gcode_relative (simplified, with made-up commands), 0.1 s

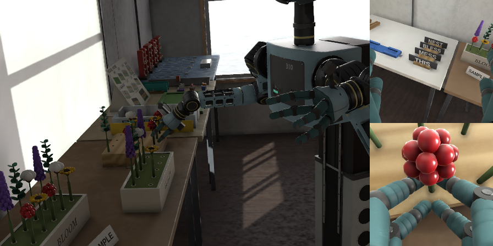R 370 -611 96, 58 -43 -69, -60 -80 0, 6, tips 18 -12 131, 19 11 132, -19 7 131, -19 -7 131. L 375 428 437, 96 -14 -23, -11 -99 13, 112, tips 19 66 131, 19 -66 131, -19 -66 131, -19 66 131. Base. Camera 900 1300 752, -31 -90 -29, -94 35 -8

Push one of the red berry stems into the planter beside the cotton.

T1 G91 G1 X0.0 Y0.0 Z0.0 A0.0 B0.0 C0.0 S0.0
T1 M100 (thumb) -0.4 6.1 -2.9
T1 M100 (index) 0.0 -9.4 -5.3
T1 M100 (middle) 0.0 -7.7 -4.9
T1 M100 (ring) 0.0 7.7 -4.9
